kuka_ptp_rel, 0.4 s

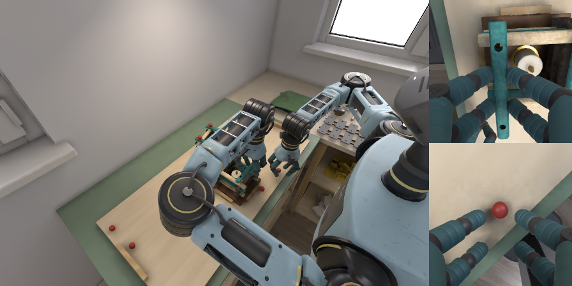R joints 97 62 -102 142 -93 84 39, 306 -172 48, 0 0 -100, -75 -66 0, 26, tips 19 -21 131, 19 21 131, -19 21 131, -19 -21 131. L joints 103 15 -89 103 -77 91 85, 375 -26 143, 1 0 -100, 100 -6 1, 8, tips 19 12 131, 19 -13 131, -19 -11 131, -19 14 131. Torso joints 552. Base. Camera 174 390 681, 47 -56 -69, -77 -64 -1

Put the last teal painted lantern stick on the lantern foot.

R: PTP_REL {A1 -1.45, A2 -0.13, A3 -1.01, A4 -0.20, A5 -2.22, A6 -0.90, A7 0.17}
L: PTP_REL {A1 -1.52, A2 -0.02, A3 -1.64, A4 0.69, A5 -1.92, A6 -1.72, A7 0.39}
L: GRIP(0.0)
L: SET_ring({ring_x 0.0, ring_y 1.1, ring_z -0.2})
